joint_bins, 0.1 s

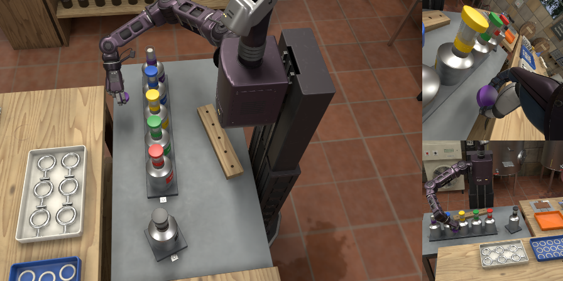R joints 61 60 -82 81 117 -63 -87, 448 -258 175, 0 -1 -100, -5 100 -1, 42, tips 13 10 104, 21 64 105, 5 65 105, -8 35 48, -18 35 43. Torso joints 778. Base. Camera 250 628 1250, -9 -52 -85, -99 12 4

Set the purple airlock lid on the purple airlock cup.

129 141 132 135 131 127 132 85 128 128 128 128 128 128 128 128 128 128 128 128 128 128 128 128 128 128 128
